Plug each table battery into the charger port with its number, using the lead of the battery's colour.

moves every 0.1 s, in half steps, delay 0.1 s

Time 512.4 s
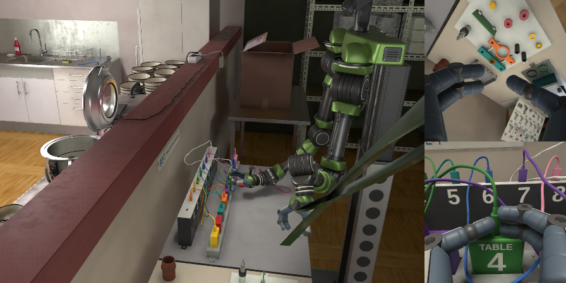C523 R522744713402487516517494598003t500491626i512511632m488511630e641689725 L566697523468595495552513416026t500522630i512479631m488479631e619687599

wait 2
R504498502t500506497m500492496
R507496503499500498500t500501499i500496496m500497497
R522494499497500490500t500493502i500504498m500504499
R538488495498498480500t500488503i500509499m500509500
R560484491495498466500t500488503i500510500m500510501
R573478489494500460500i500507501
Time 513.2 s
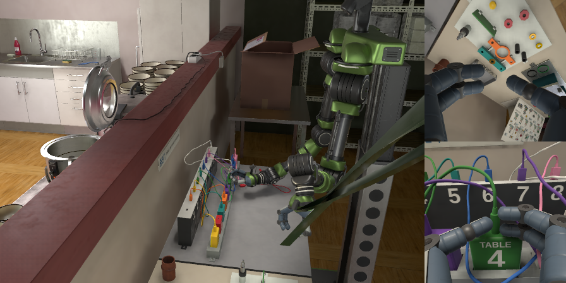C523 R524744713402492516516494598011t500486628i512513630m488514629e647690725 L566697523468595495552513416026t500522630i512479631m488479631e619687599

R582474490492500454500
R583472489492500454500m500501500
R579472493492500454500
R570476494494502460500
R548484498496502471500
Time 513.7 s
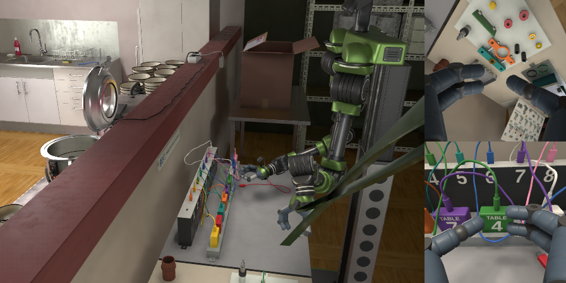C523 R541739710405526514513494599025t500478629i512520631m488521630e676686728 L566697523468595495552513416026t500522630i512479631m488479631e619687599

R527492500
hold
hold
hold
hold
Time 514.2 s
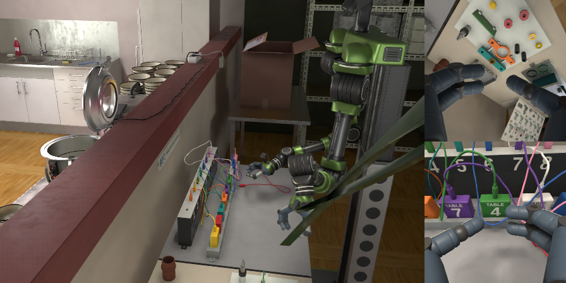C523 R546738710408536515513494599025t500478629i512520631m488521630e679685729 L566697523468595495552513416026t500522630i512479631m488479631e619687599

hold
R509500513516484498500
R517502527532468497500
R527506547554446493500
R532510561569430487500
R538514574579422483500
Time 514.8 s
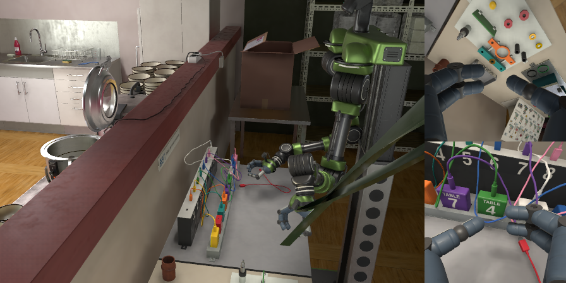C523 R549739715407536500488470595025t500478629i512520631m488521630e680685722 L566697523468595495552513416026t500522630i512479631m488479631e619687599

R542512583581418479500
R548510591580418477500
R552506596576416475500
R555502601573414475500
R555496604571414476500
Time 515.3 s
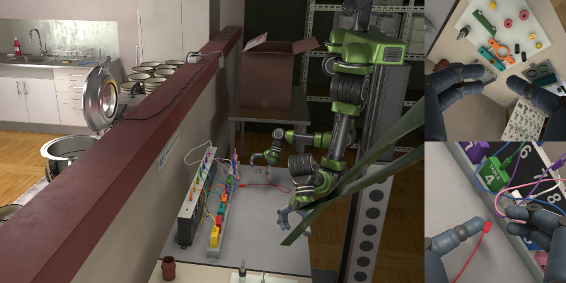C523 R557741730419554476442436550025t500478629i512520631m488521630e671687716 L566697523468595495552513416026t500522630i512479631m488479631e619687599

R557492607570412474500
R555488608567412474500
R555484608565412471500
R553480607561412468500
R551472606558412464500
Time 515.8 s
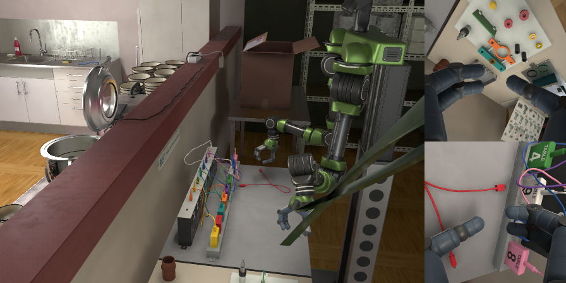C523 R570740751451581467422442475025t500478629i512520631m488521630e658689720 L566697523468595495552513416026t500522630i512479631m488479631e619687599

R550464604554414459500
R550456600548418451500
R546448595544424444500
R541446581535436445500
R533450563527452451500
